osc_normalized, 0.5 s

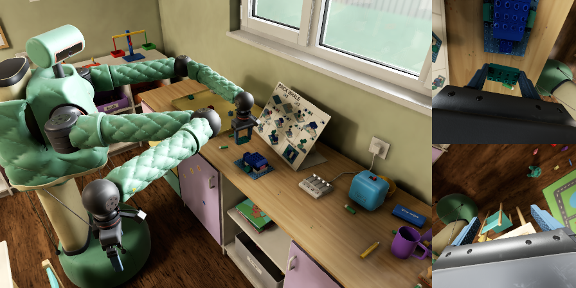R 259 -764 958, 0 0 -100, 0 -100 0, 110. L 823 -170 832, -1 0 -100, -97 -25 1, 62. Camera 420 -1374 1712, 18 79 -58, 97 -24 -3

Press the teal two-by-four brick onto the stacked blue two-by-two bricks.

[0.000, 0.004, 0.003, 0.000, 0.000, 0.000, -1.00, 0.060, -0.144, -0.088, -0.004, 0.007, 0.133, 0.04]
